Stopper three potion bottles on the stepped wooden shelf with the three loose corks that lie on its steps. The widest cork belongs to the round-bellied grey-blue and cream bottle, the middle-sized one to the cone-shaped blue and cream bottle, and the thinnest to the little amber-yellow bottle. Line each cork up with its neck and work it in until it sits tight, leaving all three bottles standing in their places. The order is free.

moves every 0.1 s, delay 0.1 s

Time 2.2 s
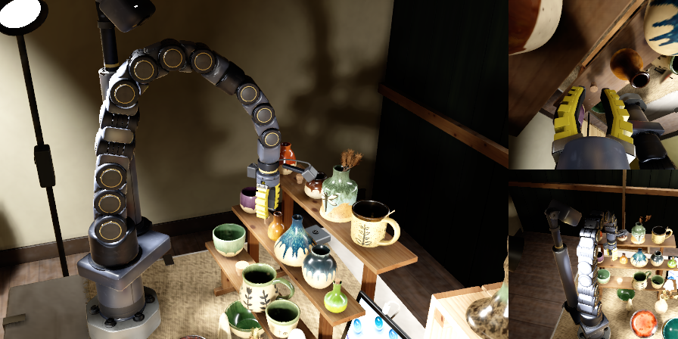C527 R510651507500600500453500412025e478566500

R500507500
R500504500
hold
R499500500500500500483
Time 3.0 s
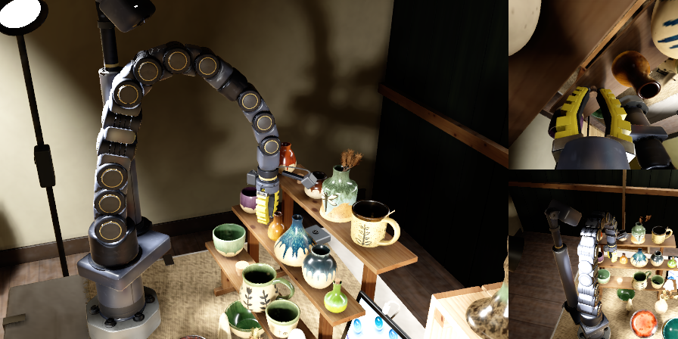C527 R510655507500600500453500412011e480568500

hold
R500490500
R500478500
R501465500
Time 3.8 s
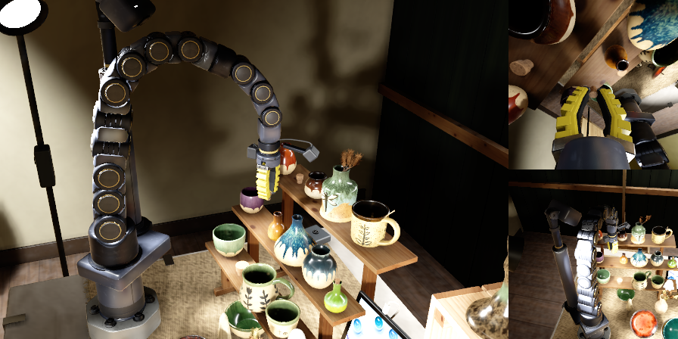C527 R511637505500600501453501412011e472559497

R511498470
R509505477
R506507486
R503505493
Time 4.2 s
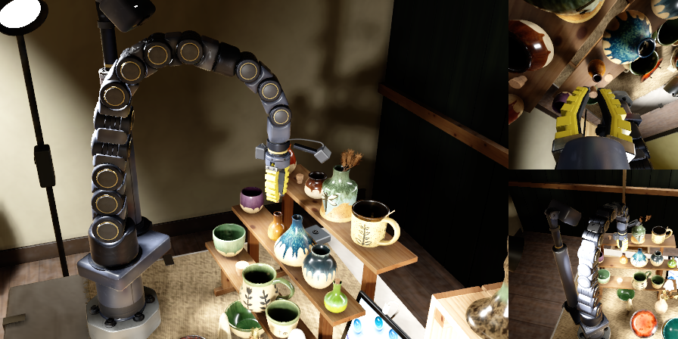C527 R515634494500600501453501412011e475558489

R501502498499500500500
hold
hold
R499504501
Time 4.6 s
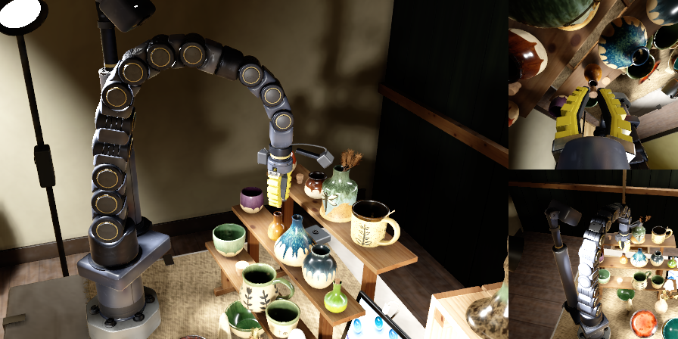C527 R516635492500600500453500412011e476559489

R499509501
R500510501
R500510500500500500495
R499509500500500500495
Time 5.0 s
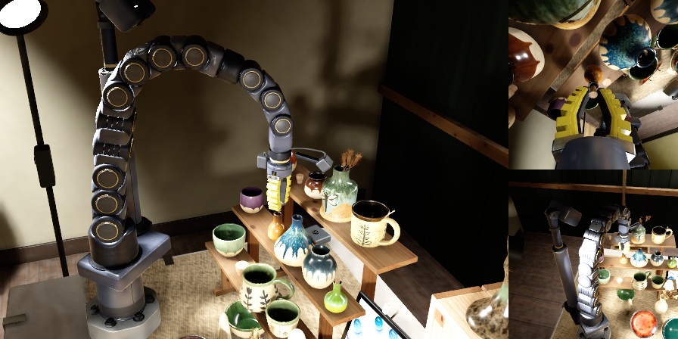C527 R516638493500600500453500412011e477560489

R499509500
R500509500
R501507500
R501508500
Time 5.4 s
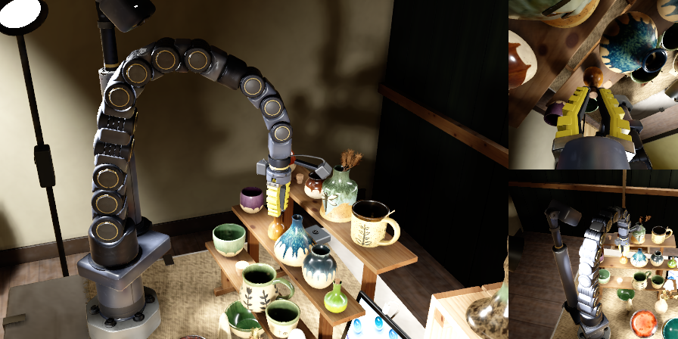C527 R515642493500600500453500412008e478562489

R500509500
R500509500
R500508500
R500504500
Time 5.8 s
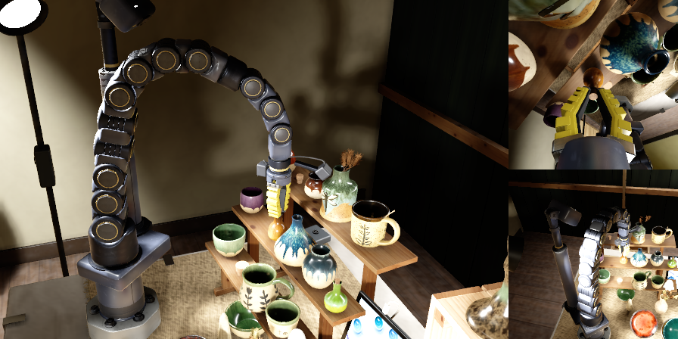C527 R516642493501600500453500412008e478562489

R500499500
R500496500
R500495500
R500496500
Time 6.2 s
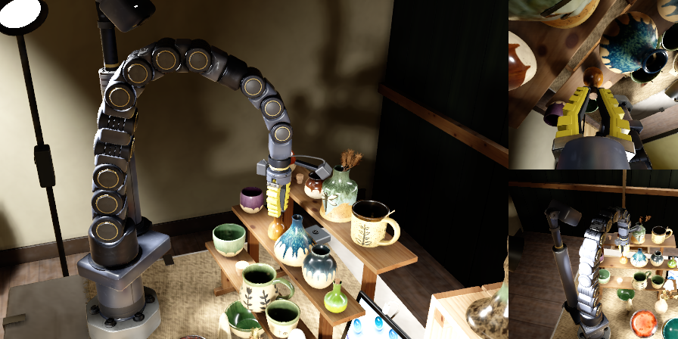C527 R515642493500600500453500412007e478561489

hold
hold
hold
R500503500
R500505500500500500514
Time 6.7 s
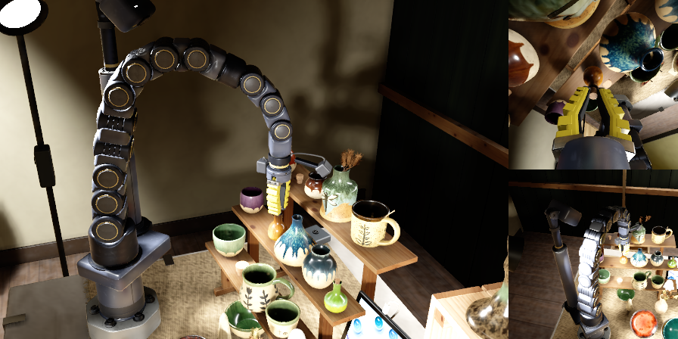C527 R515640493500600500453500412007e477561489

R501504500
hold
R500500500
R500499500
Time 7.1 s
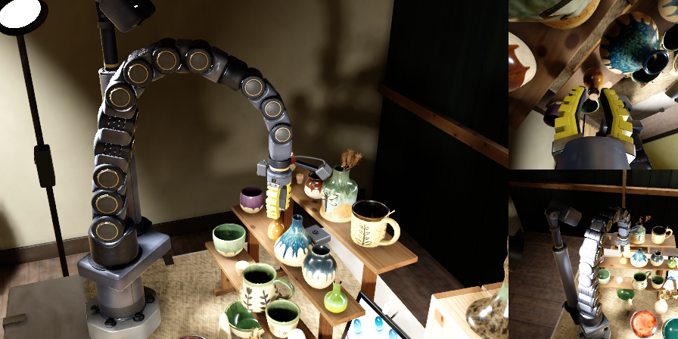C527 R516642493500600500453500412023e478562489

R500493500
R500488500500500500478
R500490500
R499494500
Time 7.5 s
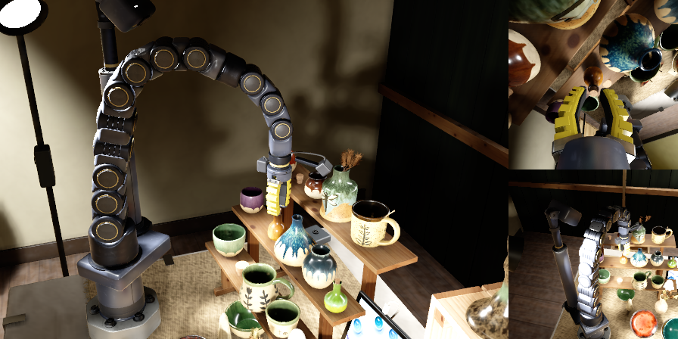C527 R516639493500600500453500412020e477560489

hold
R500501500
R500503500
R500504500
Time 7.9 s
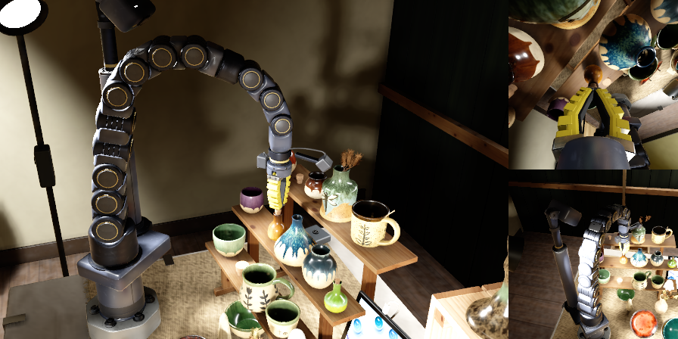C527 R516638493500600500453500412000e476560489

R500506500
R500508500
R500510500
R499514500
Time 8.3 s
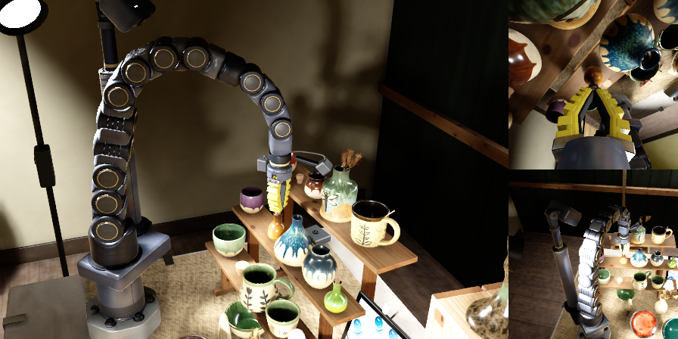C527 R516639493500600500453500412000e477561489

R499516500
R499519500
hold
hold
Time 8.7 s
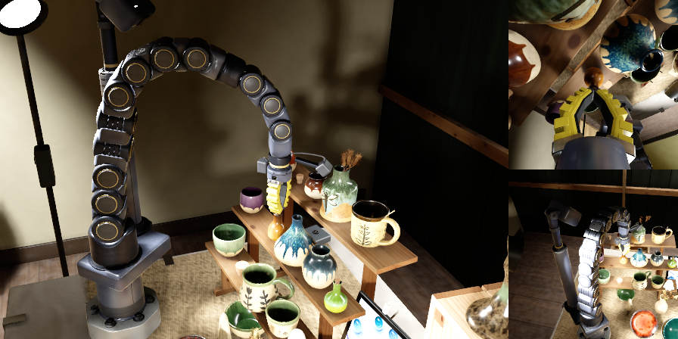C527 R516640493501600500453500412001e477561490

hold
hold
R498504499
R499493499
